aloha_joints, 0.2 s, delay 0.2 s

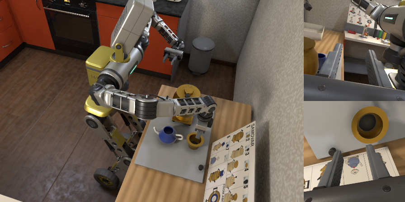R joints 114 20 -123 75 -60 75 41, 527 -124 185, -1 0 -100, -5 100 0, 39. L joints 68 109 -95 127 5 74 -118, 229 231 277, 1 -99 12, -100 -1 0, 40. Torso joints 357. Base. Camera 550 -925 1202, -23 65 -73, 93 38 5
[1.186, 1.898, -1.665, 2.220, 0.085, 1.297, -2.066, 0.36, 1.994, 0.347, -2.139, 1.302, -1.055, 1.314, 0.721, 0.35, 0.357, 0.000, 0.000, 0.000]

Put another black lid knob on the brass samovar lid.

[1.187, 1.898, -1.664, 2.220, 0.086, 1.297, -2.064, 0.36, 1.828, 0.392, -2.113, 1.089, -1.146, 1.312, -0.165, 0.35, 0.357, 0.000, 0.000, 0.000]
